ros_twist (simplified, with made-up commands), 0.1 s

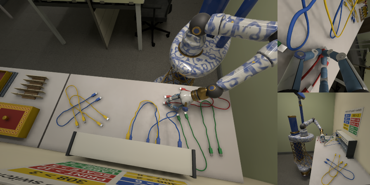R 435 59 832, 41 -65 -64, -56 -74 38, 7, tips 0 -15 145, 3 2 144, -13 9 145. Base. Camera 742 92 1566, -32 -28 -90, -56 83 -5

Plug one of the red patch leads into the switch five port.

twist: {linear: {x: 0.000, y: 0.000, z: 0.035}, angular: {x: 0.00, y: 0.00, z: 0.00}}
gripper: {position: 0.000}
thumb: {thumb_x: 0.000, thumb_y: 0.000, thumb_z: 0.000}
index: {index_x: 0.000, index_y: 0.000, index_z: 0.000}
middle: {middle_x: 0.000, middle_y: 0.000, middle_z: 0.000}
cmd_vel: {linear: {x: 0.000, y: 0.000}, angular: {z: 0.00}}
